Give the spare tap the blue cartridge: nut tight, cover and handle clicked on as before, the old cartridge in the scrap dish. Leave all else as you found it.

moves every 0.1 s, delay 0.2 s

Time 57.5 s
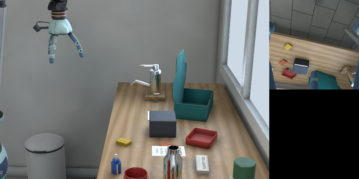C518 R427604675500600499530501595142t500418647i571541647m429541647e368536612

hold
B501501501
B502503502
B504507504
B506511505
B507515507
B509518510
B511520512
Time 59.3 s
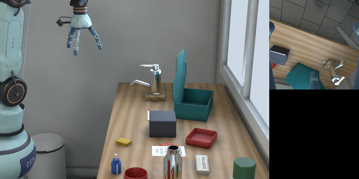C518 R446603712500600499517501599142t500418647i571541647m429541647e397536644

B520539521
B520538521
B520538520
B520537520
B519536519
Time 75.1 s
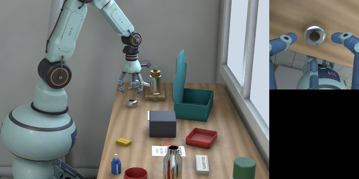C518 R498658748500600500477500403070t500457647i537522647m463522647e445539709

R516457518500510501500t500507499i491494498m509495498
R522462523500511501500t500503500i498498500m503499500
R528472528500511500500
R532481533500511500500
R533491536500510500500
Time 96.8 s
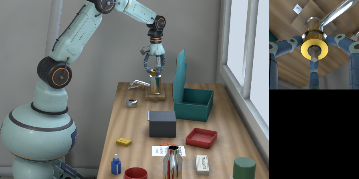C518 R528650779501600501479500598045t500470646i527515646m474515646e466554728

R500499500500464500500t500537478i455473463m544475464
R500499500500454500500m544475463
R500499500500452500500t500537478i456472462m545475462
R500498500499453500500
R499498500499453499500
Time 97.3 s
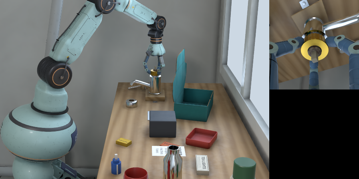C518 R528650779500600501431499573043t500472645i526516645m474514645e466554729

R499498500500453499500
R500498499500452500500
R500498499500453500500
R500498499500454499500
R500499499500466499500
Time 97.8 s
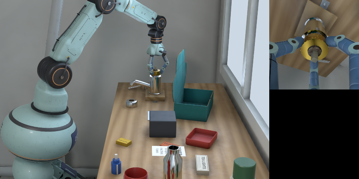C518 R528650780499600500401499483043t500471645i526516645m475514645e466555729

R500499499500481500500
R500499499500492500500
hold
hold
R500496500
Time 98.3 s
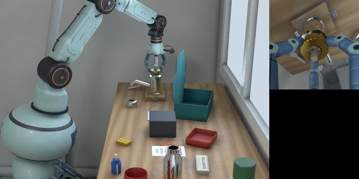C518 R528650779499600500413499450043t500471645i526516645m475514645e466554729

R500490500
R500482499
R499477499500501500500
R499472494500507500500
R499470486500512500500
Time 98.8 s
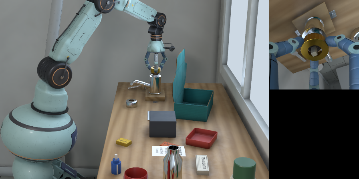C518 R528644779500600500413500450043t500472645i526516645m475515645e464553727

R498477473500515500500
R497486461500516501500
R496497456500517501500
R496508456499517500500i456471461m545475462
R497520460499517500500
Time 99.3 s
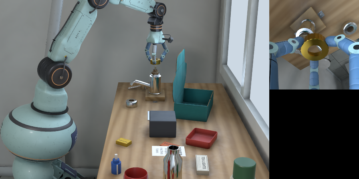C518 R527633765499600501404500474043t500472645i526516645m475515645e457546718

R498530466500518500500
R499537474500518500500
R499541480499518500500
R499544486499518500500
R499546490500518500500i455473462m543475463
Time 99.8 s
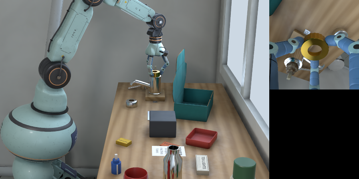C518 R526647747500600501400499507043t500471645i527515645m476515645e458545713

R500544493500517500500
R500542496500516500500
R500537498500515500500
R500530499500514500500i454473461m543474463
R500523499500510499500
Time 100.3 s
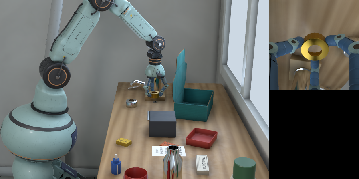C518 R525674743499600501409499542043t500471645i527515645m476515645e468552716

R500518500t500529485i462478474m536479475
R500510500500501500500t500511496i485491494m514492494
R500504500t500499500i501500500m500501500
Rt500497500i502501500m498502500
Rt500496500i504502500m497502500
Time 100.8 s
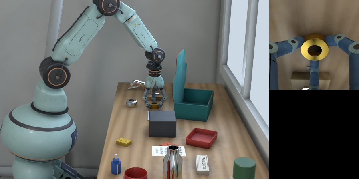C518 R525681742499600501413499550045t500470645i528515646m475515645e472555717

Rt500492501i505503501m492504501
Rt500493501i505503501
Ri503502501m495502501
R500498500i501501500
R500496500m499500500
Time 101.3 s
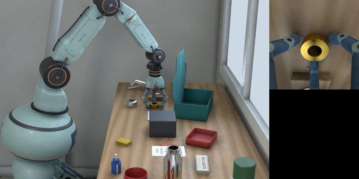C518 R525682742499600501413499550061t500461646i534519647m467520646e472555718

R500489500
R500481500500501500500
R499476500500507500500
R500473500500514500500
R500470501500519500500
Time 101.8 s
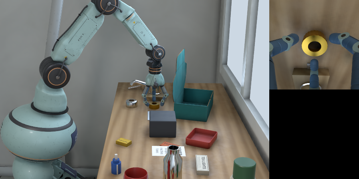C518 R525674742500600501416499554063t500461646i534519647m466520646e468552716

R500467503500521500500
R500465504500521501500
R500464506500522501500t500503500i497499500m503498500
R501464509500523500500t500504500i495498500m504497500
R501466511500523500500
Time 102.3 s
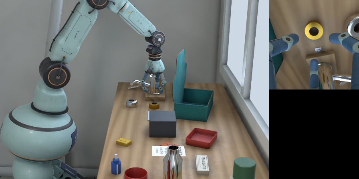C518 R525658744500600500439500579063t500461646i534519647m466520646e459546713

R501467514500523501500t500504500i496498500m504498500
R501469518501524501500t500502500i497498499
R502473523501525500500t500511497i485491495m515492495
R502477528500525500500t500502500i496498499m503498499
R502484532500524501500t500499501i503502501m497501501
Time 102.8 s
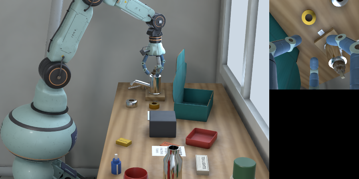C518 R526638753500600501485499599045t500468646i525515645m474515646e455544714

R503491534501523500500
R503498535501522500500
R503503536500522500500
R503511533500521500500
R502519527501520500500
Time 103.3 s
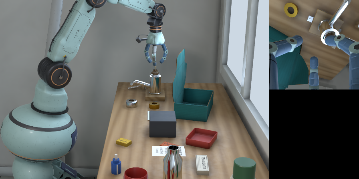C518 R528634772501600500529500596049t500468646i528516646m472516646e460548722

R501525516501517500500
R501528506501512500500
R501524501501506500500
R500516500
R499511499500500500500
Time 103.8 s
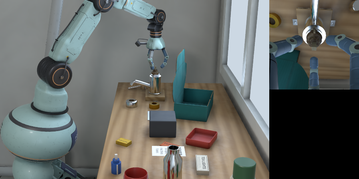C518 R528646779500600500553500585049t500468646i528516646m472516646e465553728

R500507499t500503500i498498500m503499500
R501504500t500512500i490494500m510494500
R500502500m510494500
Rt500506499i494497499m505497499
Rt500513494i484491492m517491491
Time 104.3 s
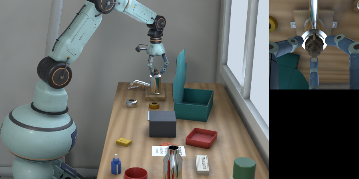C518 R528650779500600500553499585037t500475647i523513647m477513647e466554729

Rt500526485i468481477m532482477
Rt500526485i468481477m532482477
Rt500526484i468481476m532482476
Rt500526485m532482476
Ri468480476
R500498501
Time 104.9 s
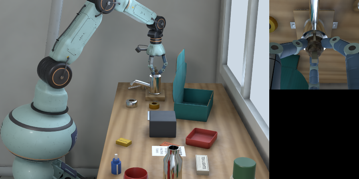C518 R528651779500600500553500585028t500479645i520512645m481511645e466554729

hold
Rt500528484i466479473m534481474
R500498500t500531480i462477467m538479468
Rt500534476i459475461m541477462
R500497500t500536475i458474459m542476460
R500496500
R500494500t500535475
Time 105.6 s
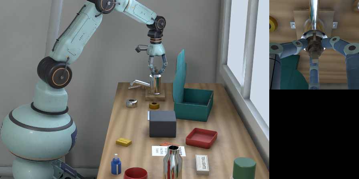C518 R528650779500600500553500585027t500479645i520512645m482511645e466554729

R499491500
R499488500
R500488500
R500488500
R500487500
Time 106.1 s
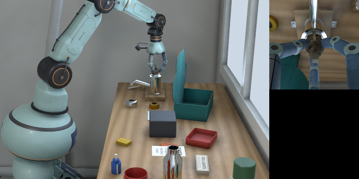C518 R528647779501600500553499585027t500479645i520512645m482511645e465553728

R499482500
R499480500
R499482495500503500500
R497485486500508500500
R493487474500511500500
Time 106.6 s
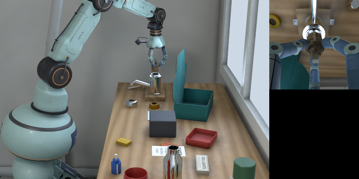C518 R528639779501600501553499585027t500480644i520512645m482511645e463551726

R490491462500512501500
R488496453500513501500
R487502449500513500500t500531480i460476464m538477466
R487505448499513500500t500534476i457474458m541475460
R487506448499514501500
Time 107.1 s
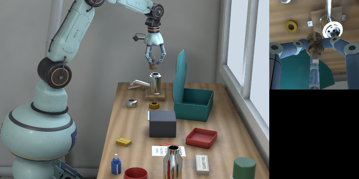C518 R523634760501600501571499571027t500480644i520512645m482511645e453543714

R487506448499514501500
R487506448499514500500
R487506448499514500500
R487506448499515500500
R488506448499515500500
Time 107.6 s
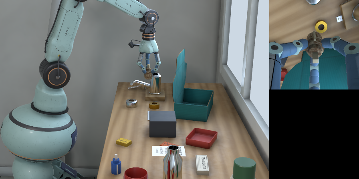C518 R516638731501600501587499550027t500479644i520512645m482511645e441538704

R488507447499515500500
R490507447499515500500
R494506446499516500500
R500507446499516500500
R507508447499515501500
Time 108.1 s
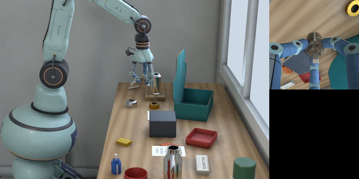C518 R510641703501600500597499523027t500479644i520512645m482511645e434536701

R515507449499515501500
R523507451499516500500
R531507455499516500500
R537507461499515500500
R542507466499514499500
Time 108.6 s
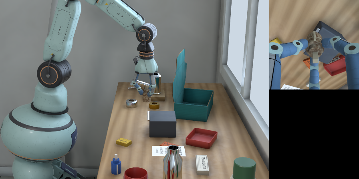C518 R517645675500600500600500492027t500479644i520512645m482511645e447540697

R546507470499514499500
R549506474500514500500
R550506477500514500500
R550506478499514499500
R550508478499514499500
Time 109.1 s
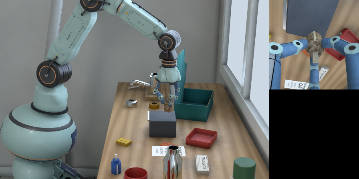C518 R541649658499600500594501465027t500479644i520512645m482511645e469553686

R546512479500513499500
R540518482500513499500
R532521486500513499500
R520522492499512499500
R510519496499510499500
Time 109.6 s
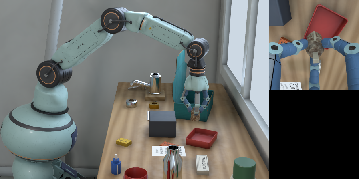C518 R565655646499600500582500442027t500479644i520512645m482511645e488574677

R504510499500505499500t500533478i458474459m540476462
Rt500528483i463476467m536479470
Rt501524487i467478474m531481477
hold
hold
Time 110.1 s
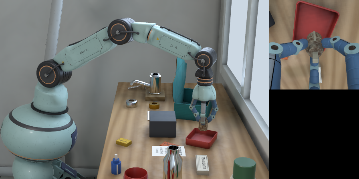C518 R569662645500600500574500433028t500479645i520511645m482511645e491578676

hold
R500501500
hold
hold
hold
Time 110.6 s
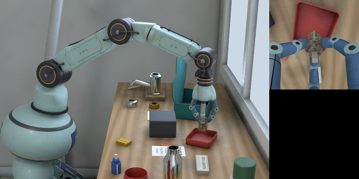C518 R569662645500600500574500433028t500478645i520511645m482511645e491578676

R499510502500501500500
R499519503
R500523503
R500523502
R499519501
R499514501t501520490i473484482m525486484
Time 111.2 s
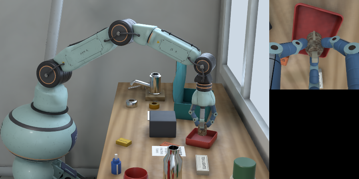C518 R569670646500600500574500433028t500478645i520511645m482511645e492580676

R500508500t500507497i490494495m509495496
R500503500t500499500i501500500m499500500
Rt500497500i502501500m498501500
Rt500496500i504502500m496502500
Rt500490501i507505501m491505501
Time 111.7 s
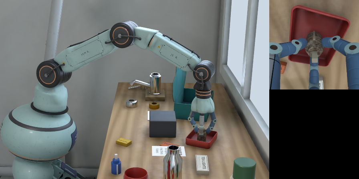C518 R568675646500600500574499433032t500477645i522512646m480511645e493581676

Ri507505501m491506501
Ri505503501m494504501
Ri502501500
R500498500
R500496500
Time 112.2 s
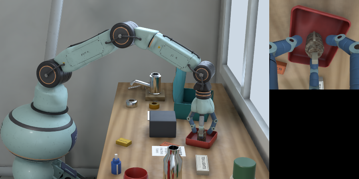C518 R568675646500600500574500433051t500466646i529517647m471517646e493581676

R500488500
R500480500500502500500
R499471499501510500500
R494466496501520500500
R481474486500526500500
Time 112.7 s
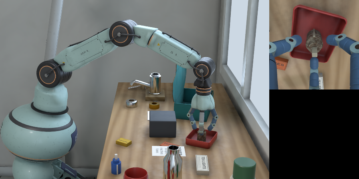C518 R568669646500600500572500430052t500466646i529517646m471517646e491578676

R467485475500529501500
R460494469501531501500
R460498469500532500500
R459500469500532500500
R458501469500533500500
